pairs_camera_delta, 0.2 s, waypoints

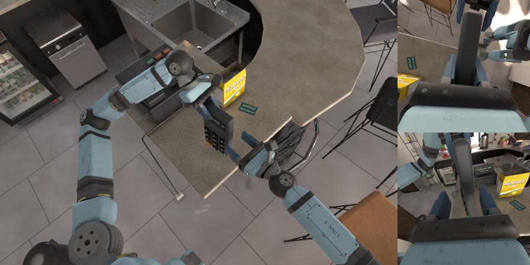R 119 35 714, -66 -62 43, 75 -61 27, 60. L 37 -66 721, 54 74 41, -68 67 -31, 30. Camera 966, -10 -49 -86

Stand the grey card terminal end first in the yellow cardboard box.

R: position x=+27 y=+26 z=-19 rotation rx=+0.1 ry=+0.0 rz=-0.1 | L: position x=-13 y=-35 z=-2 rotation rx=-0.9 ry=-3.8 rz=-7.6 grip=-30
